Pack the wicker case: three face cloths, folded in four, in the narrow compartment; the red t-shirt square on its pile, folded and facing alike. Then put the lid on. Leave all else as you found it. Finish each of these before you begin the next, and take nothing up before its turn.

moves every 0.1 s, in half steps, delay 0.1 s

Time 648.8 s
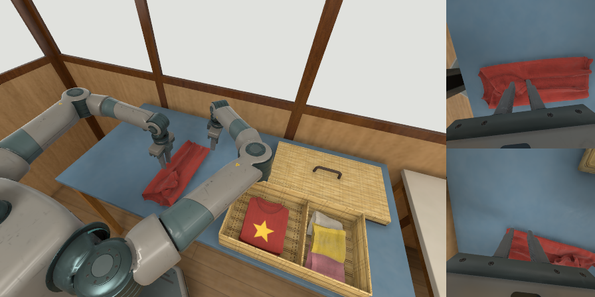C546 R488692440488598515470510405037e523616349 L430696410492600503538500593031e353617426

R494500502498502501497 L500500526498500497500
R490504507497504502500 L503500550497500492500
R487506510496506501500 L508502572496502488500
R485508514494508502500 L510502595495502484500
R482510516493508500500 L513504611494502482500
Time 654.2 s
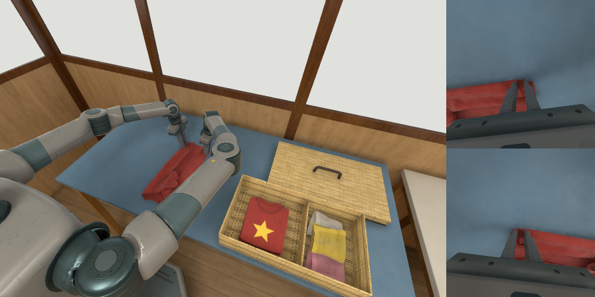C546 R476718452485599507459500409019e502633365 L443718466515599494541499591018e363638422

R497500490 L497500492
R497500490500500500495 L495500491500500500496
R497500490 L495500491
R498500491500500500495 L495500491500500500494
R497500490500500500495 L495500491500500500494
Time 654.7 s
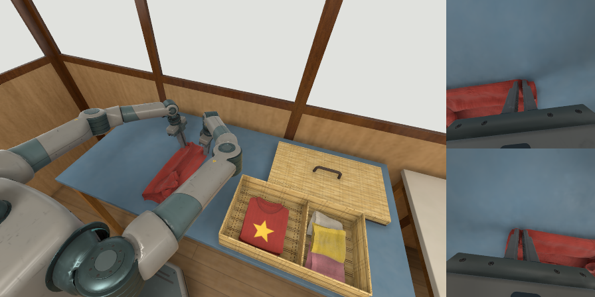C546 R476719450486599506459500409003e504633364 L442718464515599494540499591003e361638422

L495500491
hold
R499500496
hold
hold
R499496496 L498494497e506508501
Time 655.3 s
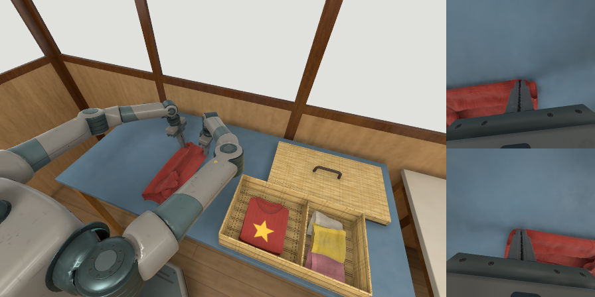C546 R476719450486599507459500409003e505632364 L442718464515599494541499591003e360638423

R498490494 L498488494
R495480491502500499500 L497480492502500499500
R494468489503500498500 L496468488504500499500
R495464486 L493464488506500498500
R493460485504500499500 L493462485
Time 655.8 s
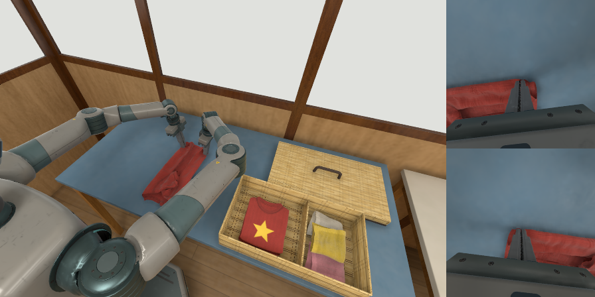C546 R475716449486599507459501409003e507632363 L441716463515599495541498591003e357638424

R492460483506500498500 L492462483505500496500
R491462479506500498500 L493460480505500496500
R490460475506500498500 L489458476506500498500
R486458473508500497500 L486456473508500497500
R486456468508500497500 L484456469508500497500
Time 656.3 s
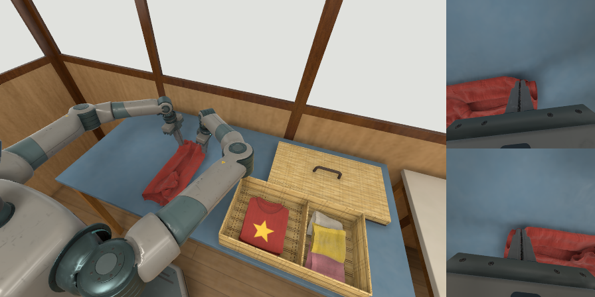C546 R474708445488599512459506409003e514625358 L440707459517599500540493591003e349633426

R483456465508500497500 L483456465508498497500
R484456462509502498500 L482458463508498497500
R482460461509502498500 L482460461508500497500e464474505
R480460455510502497500 L480462455509500495500e461474505
R477462450509500495500 L478460449509500495500e462478504
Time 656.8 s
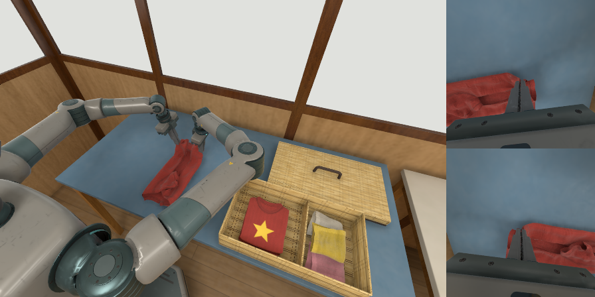C546 R470699438490598518458513410003e521619352 L436699452520598506539486591003e339628427

R473462442509500495500 L473460442509500495500
R472462438509500495500 L472462438509498495500
R473464435508500497500 L471464436508498497500
R475468438508500497500 L474468440508500497500
R479474450506500498500 L479474450506500498500
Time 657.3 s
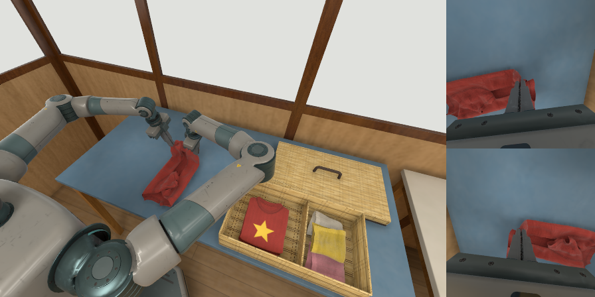C546 R465691425494596526459521411003e527613346 L431691440523596514538478590003e330625428

R484482462504500499500 L485482464504500499500
L490490477
R494494489
hold
hold
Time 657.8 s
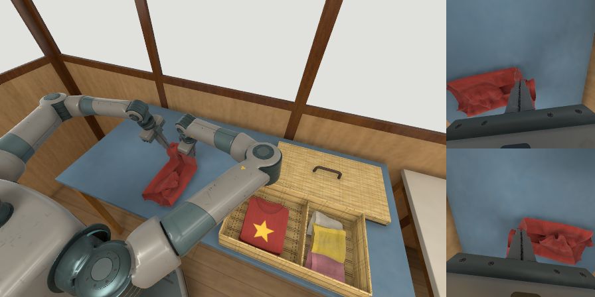C546 R462688420494596528459524412003e528612344 L429688434524596516538476589003e328624428

hold
B496500500
B483501500
B467502500
B454502500
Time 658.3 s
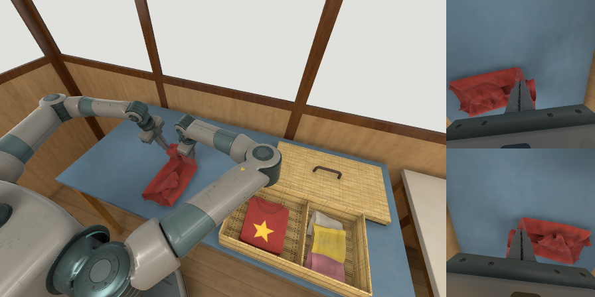C546 R460689415494596527459522412003e526612338 L426689429523596515538477590003e325624422

B449502500
R499496496502500499500 B454502500
B467501500
L505508509500500500500 B485500500
hold
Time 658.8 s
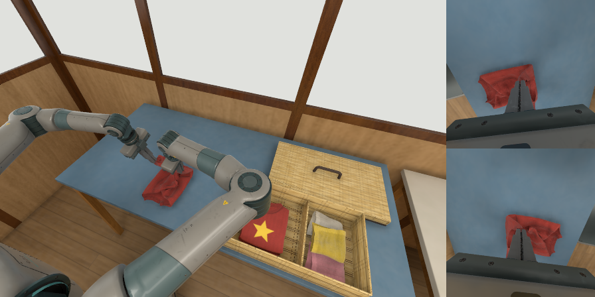C546 R451688394495596529459524412003e517613320 L417687409524596517538475589003e317624403

hold
L499498498
hold
hold
hold
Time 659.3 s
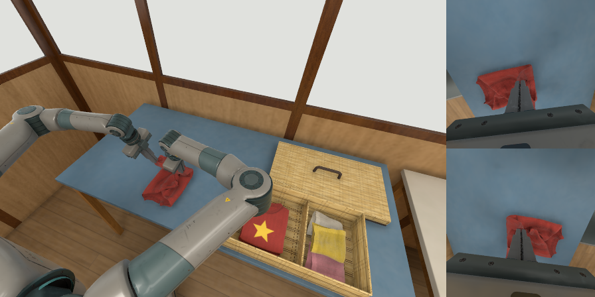C546 R452688396495596528459524412003e518612320 L418688410524596517538475589003e317624404

hold
hold
hold
hold
hold
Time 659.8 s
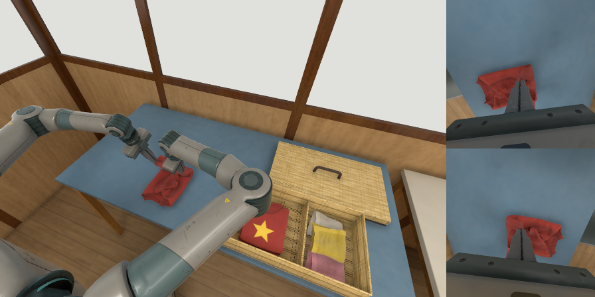C546 R452688396495596528459524412003e518612320 L418688410524596516538475589003e317624404

hold
hold
R499502496503500498500 L498502494503500498500
R495506491508500497500 L497506490508498497500
R494514482514498495500 L492514483514496495500
R490518477518498491500 L490520477520494493500
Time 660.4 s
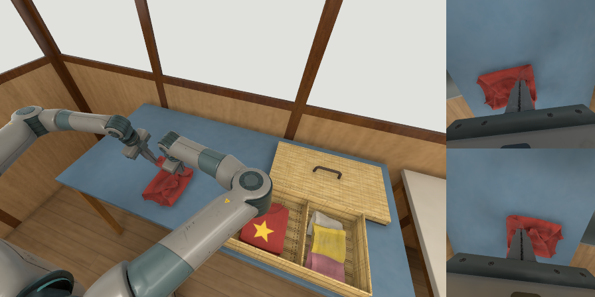C546 R452689395496595531459526413003e518613319 L418689409525595519537473589003e316625404

R491524472524498489500 L488524471523494490500
R487528470526500488500 L488526469526494488500
R487530470527500489500 L487528467526496488500
R487528470527500489500 L488528469524496489500
R488528471525500490500 L488528471523498490500
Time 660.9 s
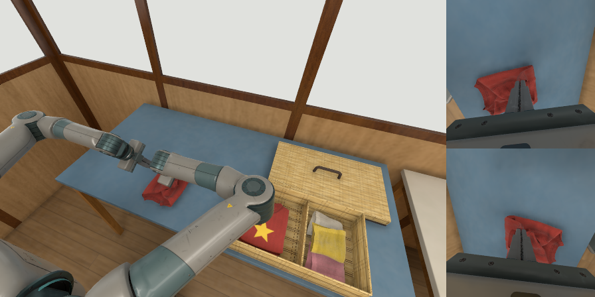C546 R450695390503588547463544418003e520619317 L415695404531588536531455584003e313632403

R488528474524502489500 L489528473523498490500
R489528476523502490500 L489530476524498489500
R487528477524502492500 L489530476524498489500
R487528477524502492500e491552505 L487530477523498490500
R489526479522502493500 L490524477521498491500
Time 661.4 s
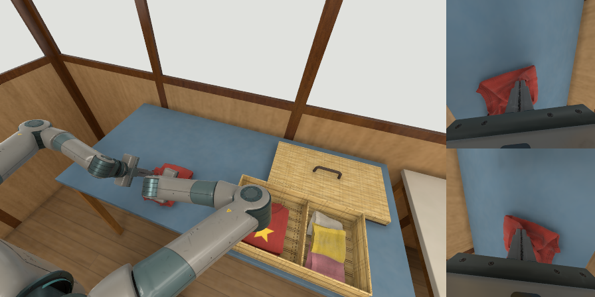C546 R447701385509578561466560428003e519631317 L413701399536578551525439575003e313642401

R489520483517502492500 L491520482518498494500
R492514486512500496500 L495514486512498496500
R495506494508500497500 L497506492508500497500
hold
hold
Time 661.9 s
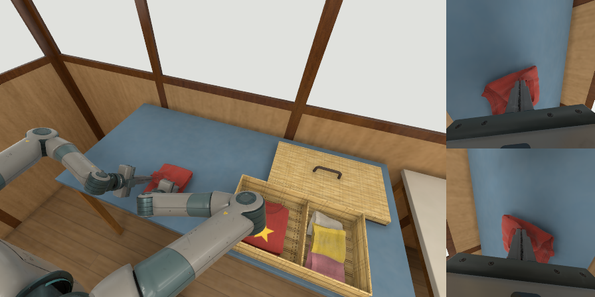C546 R446705382512571569468569435003e517637318 L412705396539571559522431569003e314648400

L499498498500500500500
hold
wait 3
L502500499
hold
hold
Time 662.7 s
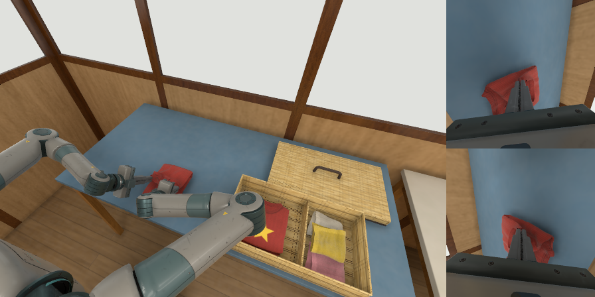C546 R446705382513571569468569435003e517637318 L412705396539571559522431569003e314648400

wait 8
R499502496 L498500497502500499500
R497504492 L495504494503500498500
R494510489502500499500 L494510489505500496500
R493512488 L493514485505500494500
R492516486 L492516483507500492500
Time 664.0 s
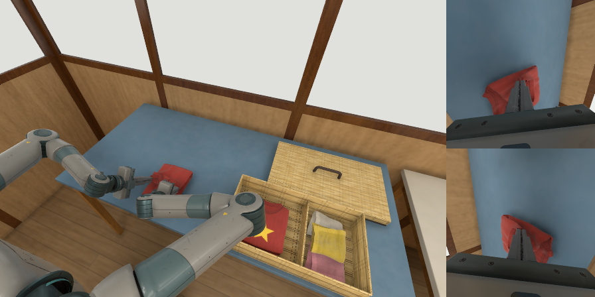C546 R445706381513570570468570436003e517639318 L411706395540569560521429568003e313651399

R493516485502500499500 L491514485508500491500e491522492
R493514488 L492512486508500494500e495518494
R495510491 L494508489506502495500
hold
R498502497 L499502496502500499500
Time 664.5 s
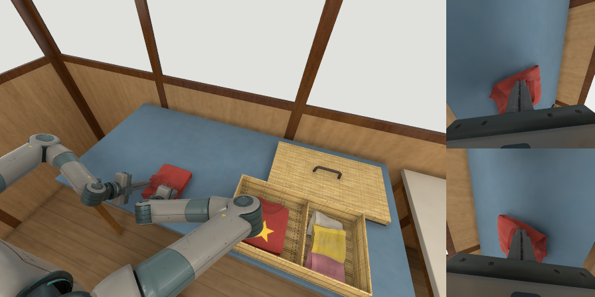C546 R444709379513570570468570436003e516642318 L410709392544564563518425564003e312655398

hold
hold
hold
hold
hold
R499498498500500500507 L499498498500500500507
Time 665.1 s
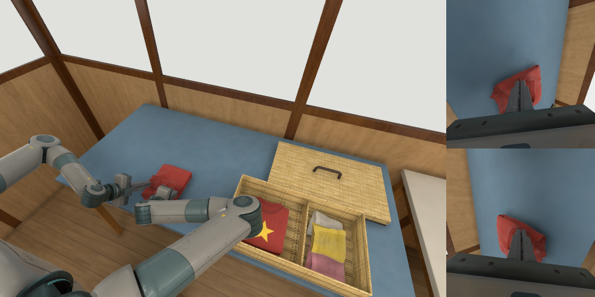C546 R444710379513570570468570436003e516642318 L410710392544564563517425564003e312655397

hold
hold
hold
R500498497502500499511 L499498498500500500511
hold
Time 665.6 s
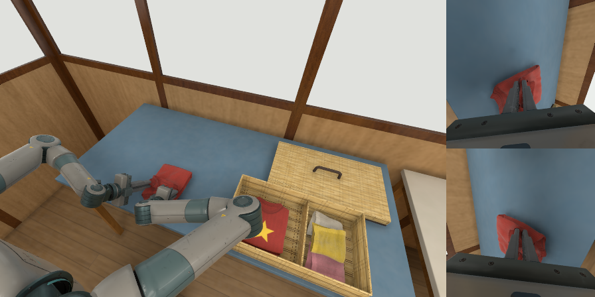C546 R444710379513570570468570436021e516642319 L410710392544564563517425564020e312655397

R499498496
R497496492498500501500 L497496492
R495494486 L495494486498500501500
R490492475497500502500 L490492475496502501500
R487490467494500502503 L487490467492502503503
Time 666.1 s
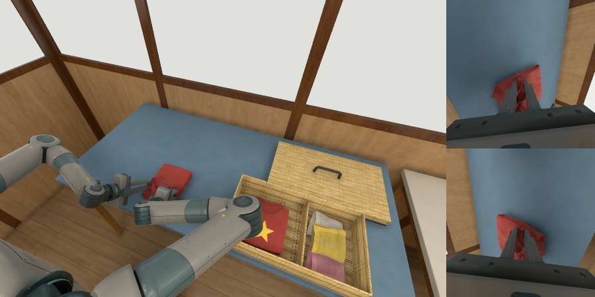C546 R443709377513570570468570436021e516642318 L409709390544565562518426565020e312655397

R482488461492500503500 L484488462491500505500
R482484461491500505504e498486507 L485484461489500506500
R485484464488500504500 L487484467488500504500
R488480471488498504500 L490480475486502505500
R493474480486498505500 L492476483483502508500
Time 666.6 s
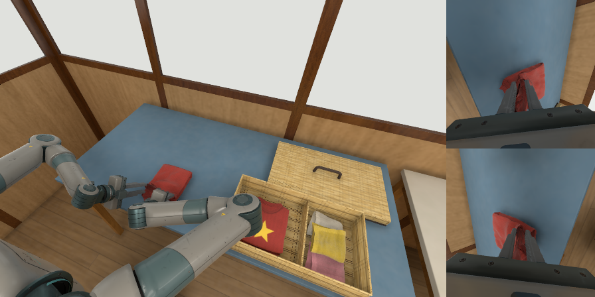C546 R440706369511575565466564431025e516640320 L407706383542571557521432570023e313654398

R497466490485498507500 L495468491480502510500
R499458496482500506500 L498458494477502510500
R499454498480498507500 L499452496476502511500e495430519
R498458497482498506500 L499456496477502510500
R498464497486498505500 L498464497480502507500
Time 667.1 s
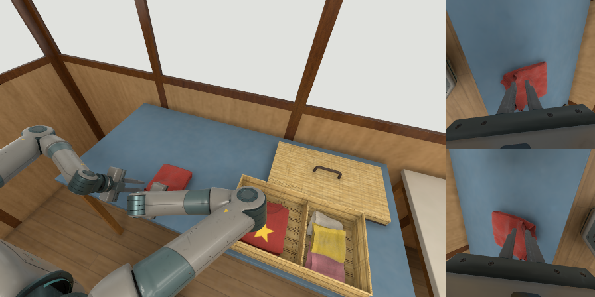C546 R440699368506583556465554424025e518632319 L406699382537581545526444579023e312645401

hold
R499488498496500501500 L499488498
hold
hold
hold
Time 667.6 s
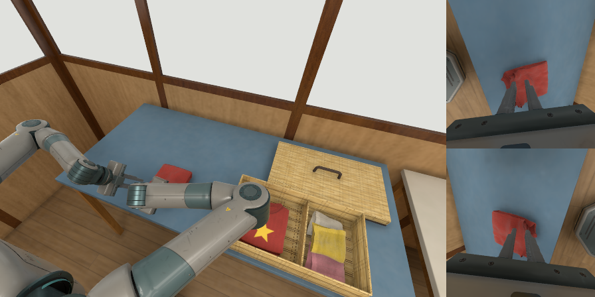C546 R440696368505586551464550421025e519626319 L406696382536585539528450582023e311638402

R502498506498500501503 L503498508498500501503
R505498516495500504505 L508498517495502504506
R514500535489500506500e505480491 L516500533489502506500
R521500550485500507500 L522500549485502509500
R527500568479500509500 L528502566480502510500
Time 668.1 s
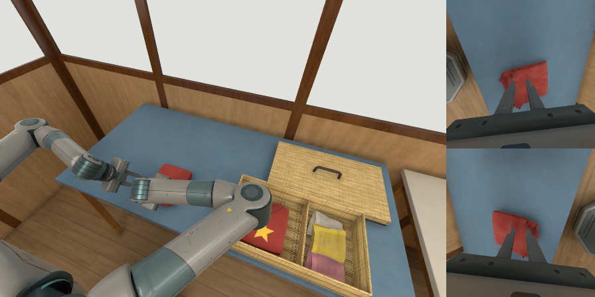C546 R442696373503588547463544418030e520623318 L408696387533588535530455584029e311635402

R530502578476500511505 L534502580477504513505
R533502588471500512500 L538502589473506514500
R535500592470500513503 L542498594473506514503
R536500593470500513500 L542500594471504515500
R535500592470500513500 L541502592473504514500
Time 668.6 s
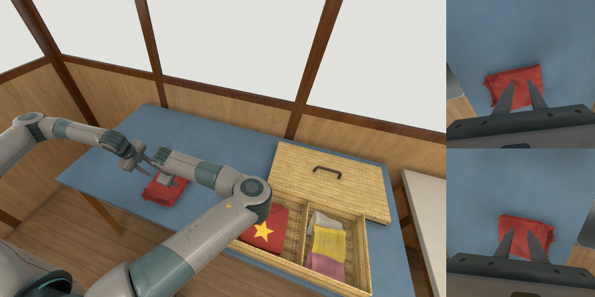C546 R449697392495596527460523411038e518619321 L416697406524596516537476590037e316630403

R532502584473500514500 L540502585473504514500
R529504576474500512505 L536504576474504512505
R522504561477500510500 L528504562477504510500
R517504548482498509500 L521504547483502508500
R512510531486498505500 L512510531486502505500
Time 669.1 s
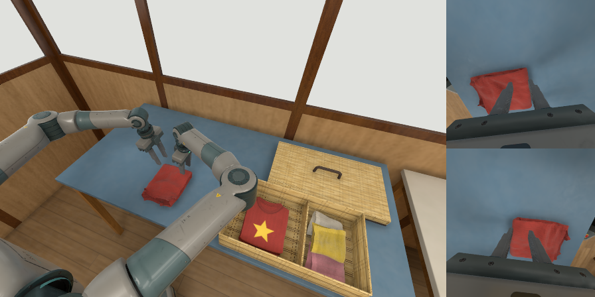C546 R455698408486599508459501409043e509621330 L424698422515599496541497591042e330629404

R509518521488498504500 L509518521489500506500
R507526515490500503500 L507528515489500506500
R506534511490500503500 L504534512491500505500
R505538509492500503500 L505538509492500503500
R503540508492500503500 L503538508492500503500
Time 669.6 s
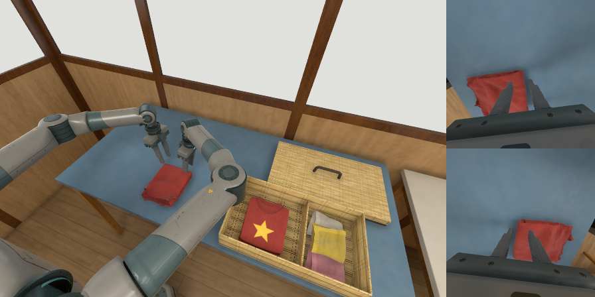C546 R456704411483598499460492409043e503626335 L425704426512598487541507591042e338633402

R502532506 L504532505
R500522503496500501500 L501522502
R502512499 L498512501498500501500
hold
hold
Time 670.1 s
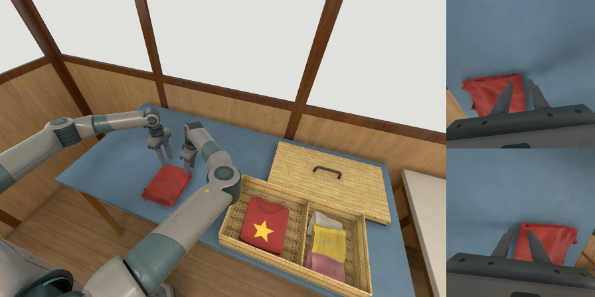C546 R457709412481598496460489409043e500629336 L426709426510598484541510591042e341636401

hold
R499498498
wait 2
R499502498 L499502498
R499506498 L500506497
R498514497 L499514496
R498518497 L499518496
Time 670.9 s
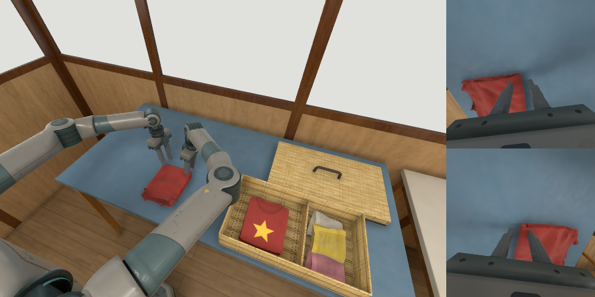C546 R457710412482598496460489409043e500630336 L426710426510598484541510591042e342637401

R499524496 L498524497
R499526496 L498526497
R498528494 L498528497
R496526495 L498526494e506512498
R498520497e490512507 L499520496
